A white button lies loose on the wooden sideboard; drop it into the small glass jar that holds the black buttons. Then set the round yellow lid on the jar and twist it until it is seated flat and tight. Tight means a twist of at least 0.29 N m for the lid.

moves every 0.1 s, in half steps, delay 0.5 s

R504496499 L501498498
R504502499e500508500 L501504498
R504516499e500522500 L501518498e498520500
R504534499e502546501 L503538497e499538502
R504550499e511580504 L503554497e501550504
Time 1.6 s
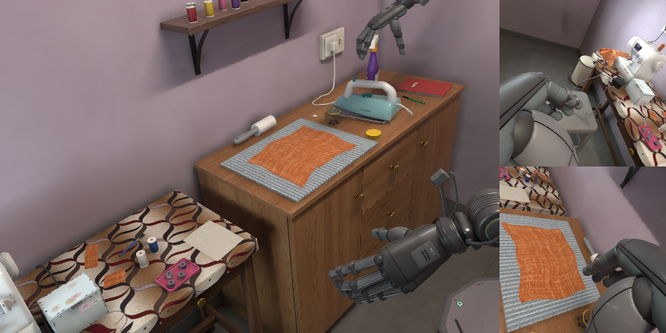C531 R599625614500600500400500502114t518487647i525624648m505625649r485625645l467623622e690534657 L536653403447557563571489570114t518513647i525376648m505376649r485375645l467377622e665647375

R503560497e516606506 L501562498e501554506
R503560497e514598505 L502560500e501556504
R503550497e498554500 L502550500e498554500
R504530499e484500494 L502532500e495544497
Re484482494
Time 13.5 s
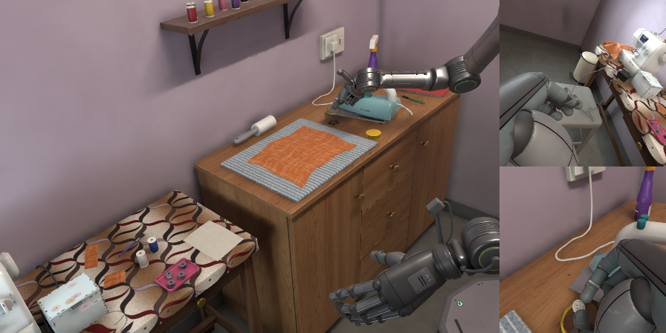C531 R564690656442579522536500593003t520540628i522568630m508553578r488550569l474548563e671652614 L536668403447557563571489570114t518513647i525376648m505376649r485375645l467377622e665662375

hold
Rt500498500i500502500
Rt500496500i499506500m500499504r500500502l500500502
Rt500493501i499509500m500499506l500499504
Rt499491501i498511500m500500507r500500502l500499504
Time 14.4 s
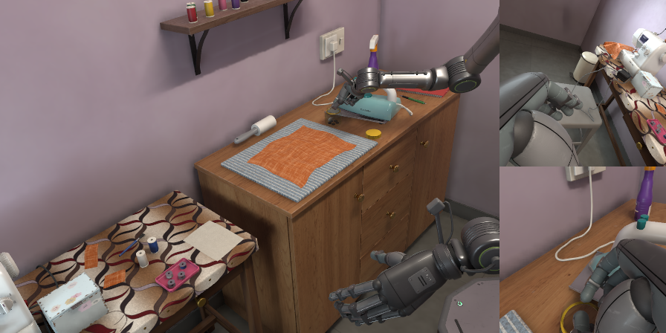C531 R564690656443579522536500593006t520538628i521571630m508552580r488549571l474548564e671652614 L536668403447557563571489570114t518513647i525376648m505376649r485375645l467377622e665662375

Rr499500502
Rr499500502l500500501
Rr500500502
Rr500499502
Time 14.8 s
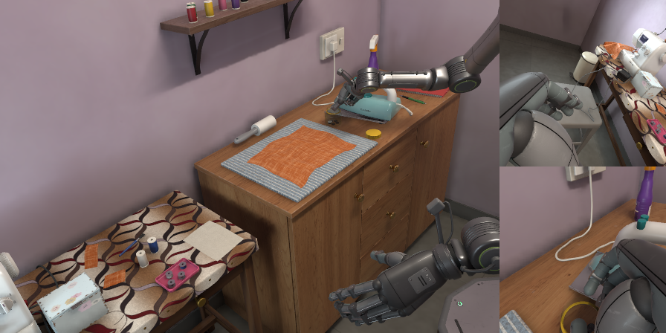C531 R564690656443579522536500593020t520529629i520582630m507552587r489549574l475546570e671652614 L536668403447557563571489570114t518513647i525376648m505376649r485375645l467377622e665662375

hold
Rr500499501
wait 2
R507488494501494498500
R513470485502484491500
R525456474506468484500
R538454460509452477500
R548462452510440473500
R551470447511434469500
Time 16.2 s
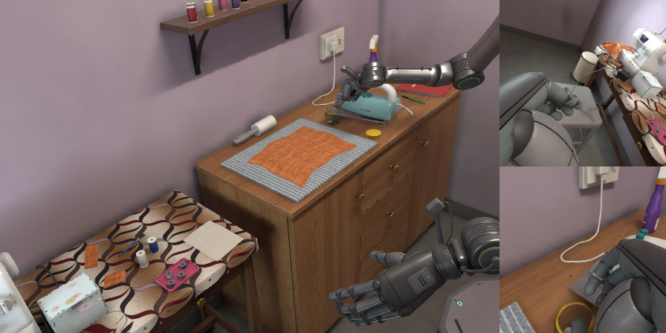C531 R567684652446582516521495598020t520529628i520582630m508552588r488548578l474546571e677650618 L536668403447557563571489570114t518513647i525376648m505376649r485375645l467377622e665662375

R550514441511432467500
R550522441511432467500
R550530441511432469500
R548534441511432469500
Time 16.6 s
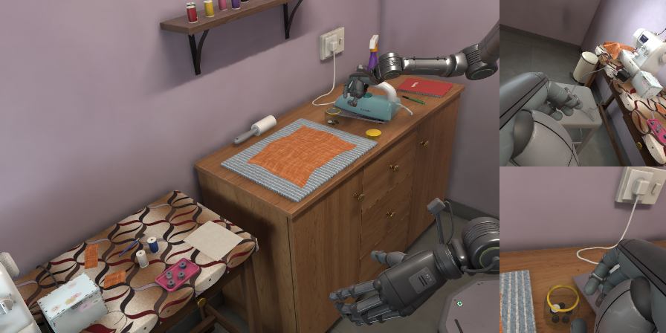C531 R576681643458591504482487598020t520529628i520582630m508552588r488548578l474546571e690645624 L536668403447557563571489570114t518513647i525376648m505376649r485375645l467377622e665662375

R546538444509434469500
R543538447510440471500
R533530459507454478500
R521518475503472487500
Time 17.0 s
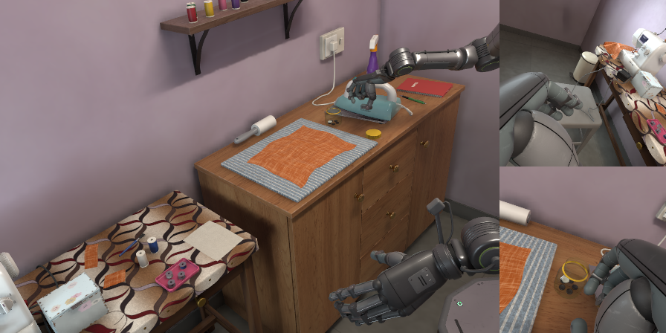C531 R585683633476597498444488582020t520529628i520582630m508552588r488548578l474546571e699641628 L536668403447557563571489570114t518513647i525376648m505376649r485375645l467377622e665662375

R509506487
hold
hold
hold
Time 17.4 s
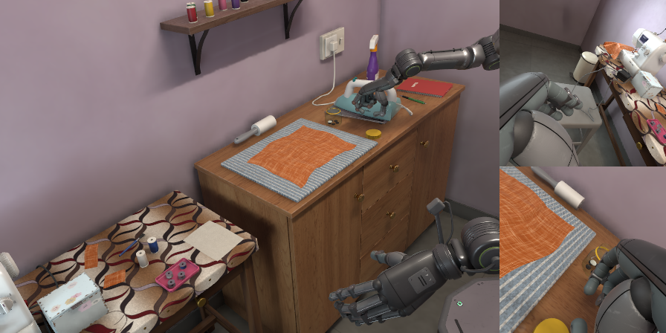C531 R594690624494600499416496554020t520529628i520582630m508552588r488548578l474546571e704640628 L536668403447557563571489570114t518513647i525376648m505376649r485375645l467377622e665662375

hold
hold
hold
R500500500
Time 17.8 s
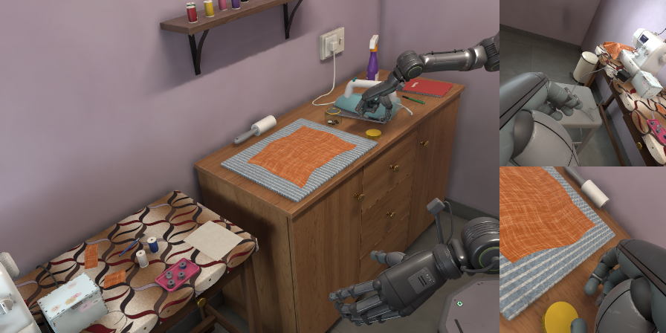C531 R596692621500600500410500544020t520529628i520582630m508552588r488548578l474546571e705641627 L536668403447557563571489570114t518513647i525376648m505376649r485375645l467377622e665662375

hold
hold
R501498498
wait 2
Rt500500501i500501502m500500501
Rt500494510i500510512m499501514
Rt501479519i502525519m498512537
Rt499465518i507536515m499545555
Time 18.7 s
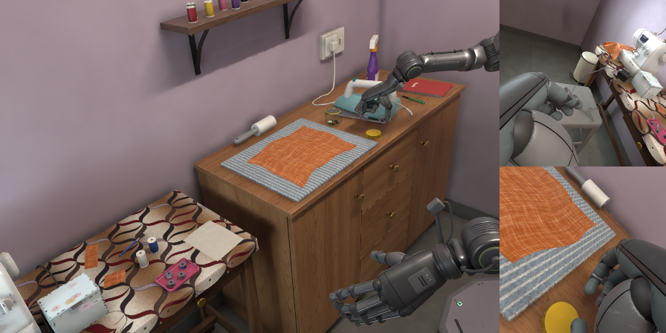C531 R596693621500600500410500544020t520529628i520582630m508552588r488548578l474546571e705641627 L536668403447557563571489570114t518513647i525376648m505376649r485375645l467377622e665662375

Rt499467508i507526506m501568544
Rt498480500i506511500m502551521
Rt498491498i503505499m501529502
Rm500512500
Rm500508500
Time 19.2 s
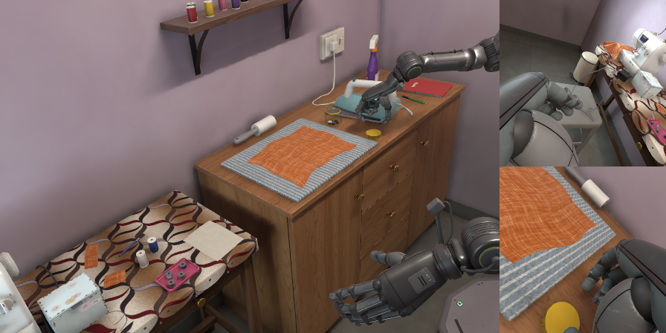C531 R596693621500600500410500544045t521516644i520602647m506557616r488548578l474546571e705641627 L536668403447557563571489570114t518513647i525376648m505376649r485375645l467377622e665662375

hold
hold
R502504500t500507501i500495500m500496500
R502510500t500511501i500491500m500492500
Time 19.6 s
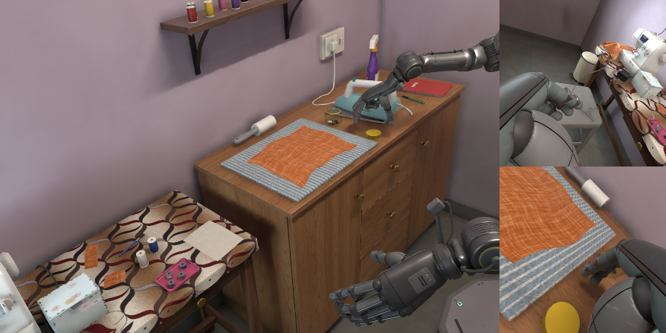C531 R596693621500600500410500544114t518488647i528622649m507619649r488548578l474546571e705641627 L536668403447557563571489570114t518513647i525376648m505376649r485375645l467377622e665662375

R504518499t500512501i500489500m500490500
R504524499t500511500i500490500m500490500
R504528499t500511500i500490500m500490500
R504528499t500511500i500490500m500489500
R502526500t500505500i500494500m500489500
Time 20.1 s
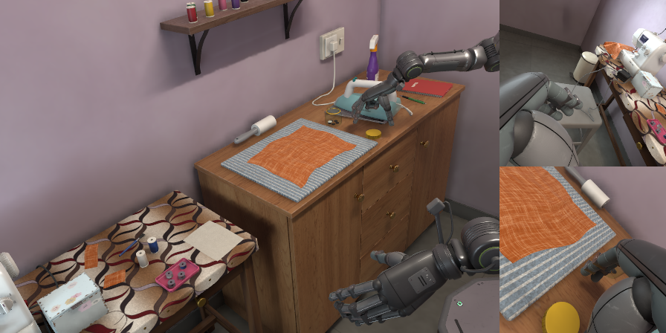C531 R596693621500600500410500544112t518491648i528620649m507622649r488548578l474546571e705641626 L536668403447557563571489570114t518513647i525376648m505376649r485375645l467377622e665662375

R502524500t500503500i500494500m500495500
R502520500t500503500i500496500m500495500
R502516500
R502514500i500498500
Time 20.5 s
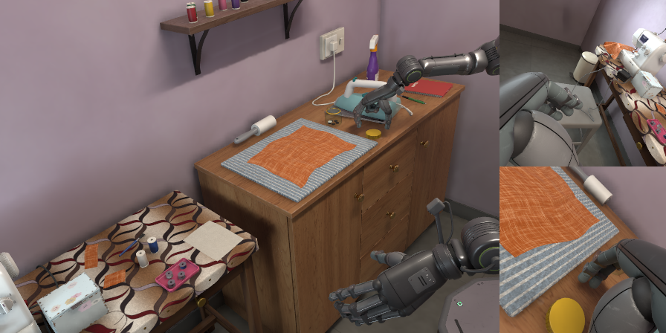C531 R596697621500600500410500544083t518506648i528606649m507609649r488548578l474546571e705644624 L536668403447557563571489570114t518513647i525376648m505376649r485375645l467377622e665662375

R502512500t500510499i500494500m500494499r500500497l501501498
R502512500t500501500i500499500m500499500r500500501l501500500
R502510500i500501500r500500501
Rl500500501
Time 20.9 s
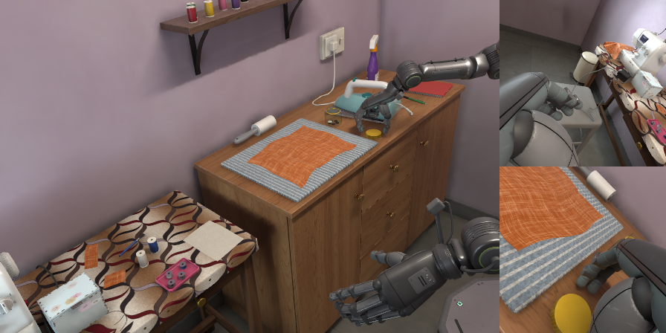C531 R596701621500600500410500544070t518512648i528599649m507600649r488548578l474546571e706646621 L536668403447557563571489570114t518513647i525376648m505376649r485375645l467377622e665662375

Rt500498500
hold
hold
Rt500504500i500496500m500497500
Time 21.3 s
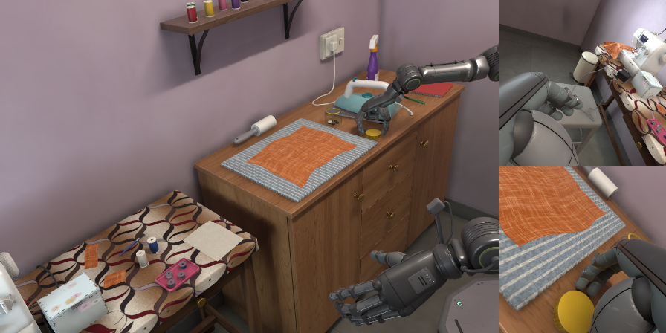C531 R596704621500600500410500544061t518517648i528596649m507596649r488548578l475546570e706647620 L536668403447557563571489570114t518513647i525376648m505376649r485375645l467377622e665662375

Rt500505500i500495500m500495500
Rt500505500i500495500
Rt500504500i500495500m500495500
Rt500504500i500495500m500495500
Rt500504500i500495500m500495500
Rt500499500i500501500m500495500
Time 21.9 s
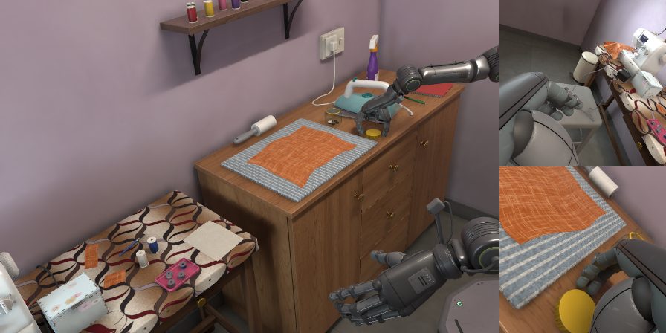C531 R596705621500600500410500544065t518514648i528597649m507597649r488548579l475547571e706648619 L536668403447557563571489570114t518513647i525376648m505376649r485375645l467377622e665662375

Rt501513498i499495499m500495498r500500498l500500499
Rt502528494i499488498m500489497r500500496l501500497
Rt503539489i498482496m500485494
Rm500484495r500500496l501501497
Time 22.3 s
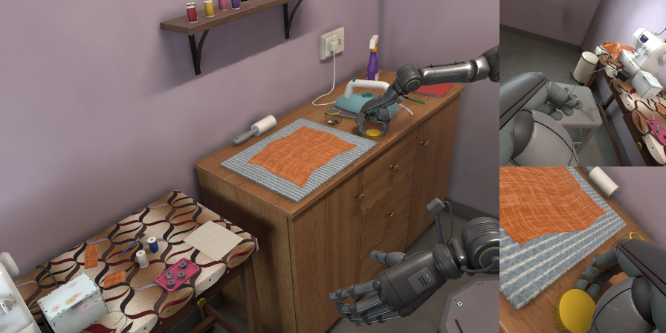C531 R596705621500600500410500544054t518519648i528591649m507591649r488548579l475547571e706648619 L536668403447557563571489570114t518513647i525376648m505376649r485375645l467377622e665662375

Rt503537490i498479496m500482495r500500497l501501497
Rr500500497
Rr500501497l500500497
hold
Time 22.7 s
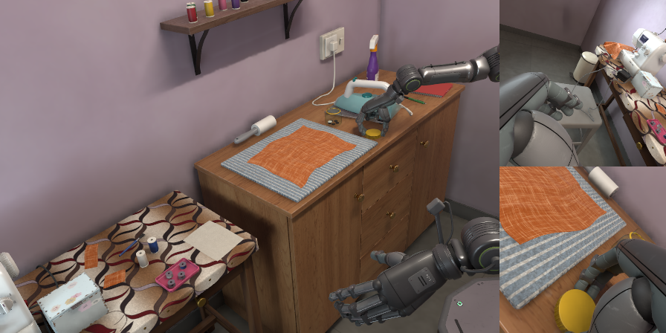C531 R596705621500600500410500544050t518521648i528590649m507588649r488548577l475547570e706648619 L536668403447557563571489570114t518513647i525376648m505376649r485375645l467377622e665662375

Rt503538489m499482494r500501497l500500497
R501494498
R501468498r500501497l500501498
R500438500500498500500
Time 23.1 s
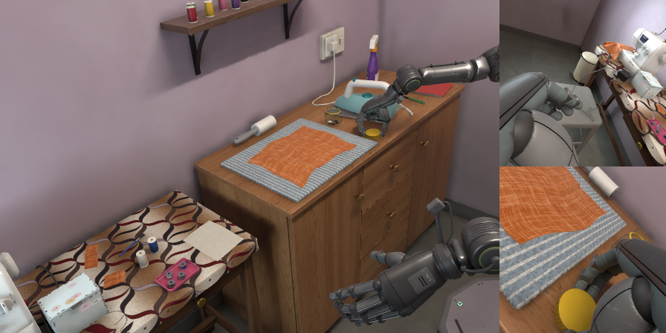C531 R596705621500600500410500544049t518522648i528589649m507588649r488548573l475547566e706648619 L536668403447557563571489570114t518513647i525376648m505376649r485375645l467377622e665662375

R492410508500488500500
R484402520500476500500r499502499l500501499
R469414534500456500500
R459436545500442500500
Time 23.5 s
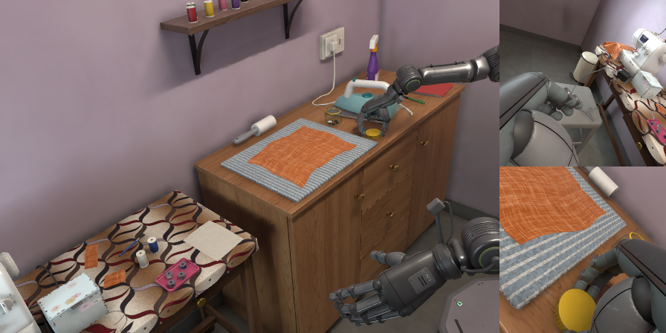C531 R596705621500600500410500544049t518522648i528589649m507588649r489549569l475548563e706648619 L536668403447557563571489570114t518513647i525376648m505376649r485375645l467377622e665662375

R452458550500436500500
R452472550500436500500
R456480549498438500500
R458484547499440502500
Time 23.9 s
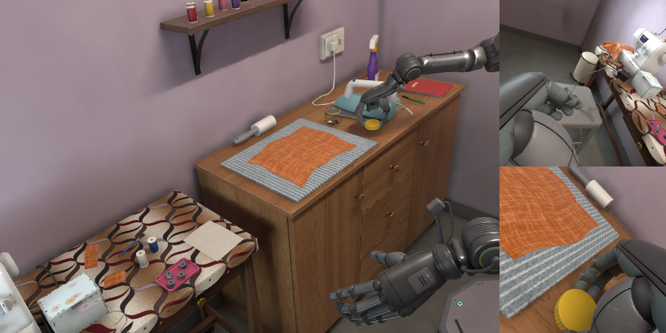C531 R595693622500600500408500539049t517522648i528589649m507588649r488550567l474549561e704639628 L536668403447557563571489570114t518513647i525376648m505376649r485375645l467377622e665662375

R458486547499442502500
R458486547500444502500
R457486545500442502500
R455486546500440502500
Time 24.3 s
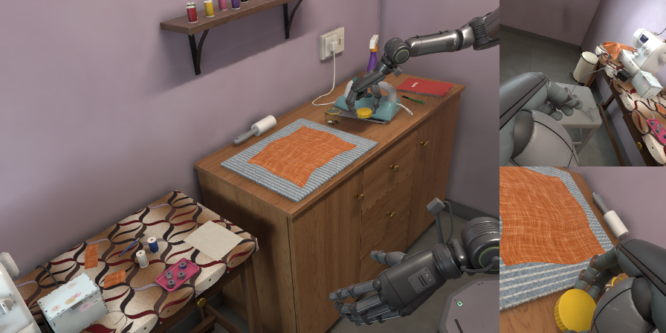C531 R588685630501600500400501505049t517522648i528589649m507588649r488551567l474549561e698625641 L536668403447557563571489570114t518513647i525376648m505376649r485375645l467377622e665662375

R454486548500436500500
R454486548500436500500
R455486546500438500500
R459488543500440502500
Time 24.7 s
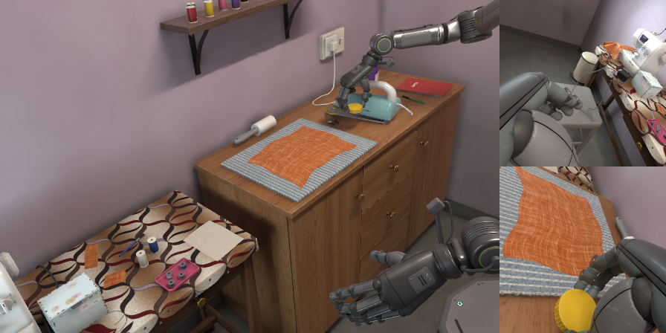C531 R580683638501600500404501471049t517522648i528589649m507588649r488551567l474549561e688620644 L536668403447557563571489570114t518513647i525376648m505376649r485375645l467377622e665662375

R462492540500446502500
R469502534502452500500
R476506522502464500500
R488506511
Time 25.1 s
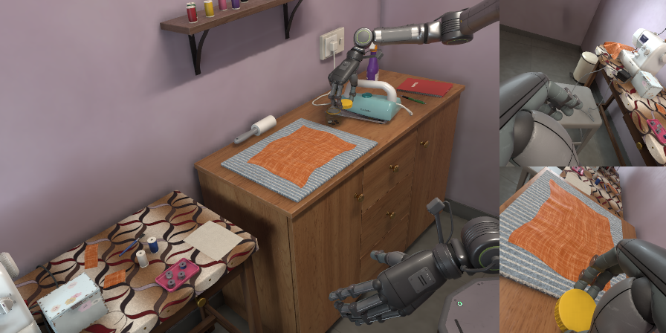C531 R572681646501600500420500440049t517522648i528589649m507588649r488551567l474549561e671620643 L536668403447557563571489570114t518513647i525376648m505376649r485375645l467377622e665662375

hold
hold
hold
hold
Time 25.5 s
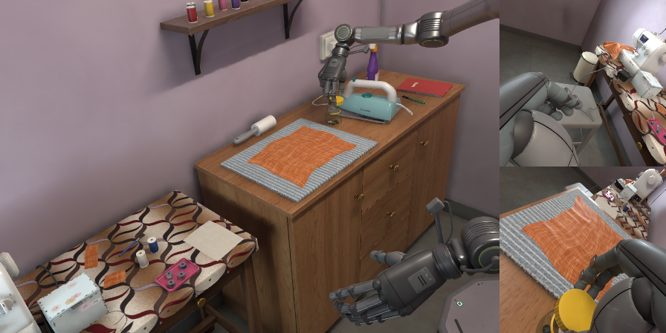C531 R565680653499600499443499418049t517522648i528589649m507588649r488551567l474549561e650617639 L536668403447557563571489570114t518513647i525376648m505376649r485375645l467377622e665662375

R504502499497498505500
R509508502492498510500
R514512505488500519500t505537489r500500499
R516514506488500526500
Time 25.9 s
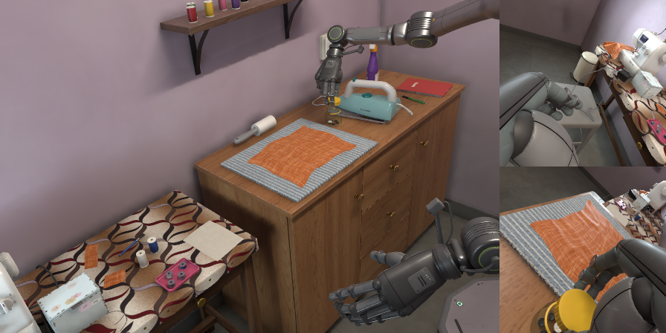C531 R563681655500600500451500413049t517522648i528589649m507588649r488551567l474549561e642616636 L536668403447557563571489570114t518513647i525376648m505376649r485375645l467377622e665662375

R513514503491500521500
R508514500
R499510496
R494506493502500500500
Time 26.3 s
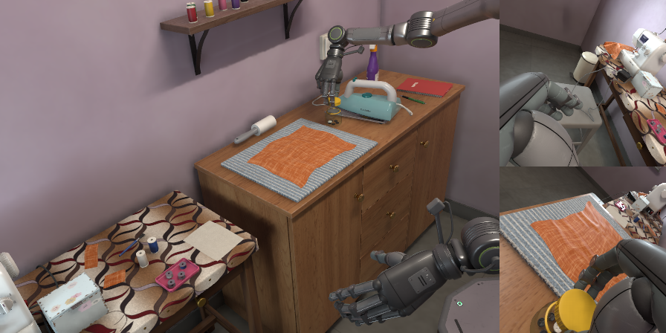C531 R563682655497600498452497412049t517522648i528589649m507588649r488551567l474549561e642616636 L536668403447557563571489570114t518513647i525376648m505376649r485375645l467377622e665662375

R492502492505500488500
R492502492509500477500
R490502492511500471500t502537489
R492506494511500471500
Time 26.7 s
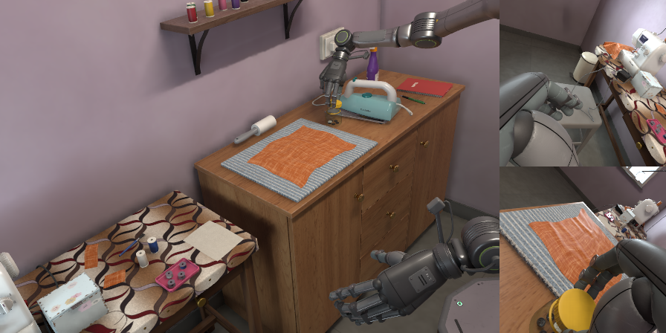C531 R565685656486599492453486413048t519522648i528589649m507588649r488551567l474549561e645617637 L536667403447557563571489570114t518513647i525376648m505376649r485375645l467377622e665662375

R497508495509500479500
R501510496
R503508497503500495500
hold
